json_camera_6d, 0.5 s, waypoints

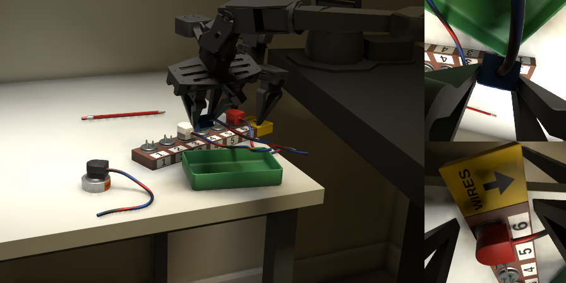R 65 -51 1275, -15 96 25, 67 29 -68, 66. L -18 -38 1069, -25 70 67, -84 19 -51, 27. Camera 451, 3 -93 -36
{"right": {"position": [0.065, -0.051, 1.275], "rotation": [0.725, -0.069, 0.685, 0.672, 0.286, -0.683], "gripper": 0.066}, "left": {"position": [-0.018, -0.038, 1.069], "rotation": [0.482, 0.690, -0.540, -0.839, 0.187, -0.511], "gripper": 0.027}}

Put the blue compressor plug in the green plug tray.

{"right": {"position": [0.062, -0.032, 1.279], "rotation": [0.723, -0.069, 0.687, 0.674, 0.285, -0.681], "gripper": 0.066}, "left": {"position": [-0.016, 0.024, 1.095], "rotation": [0.476, 0.702, -0.529, -0.841, 0.186, -0.509], "gripper": 0.023}}
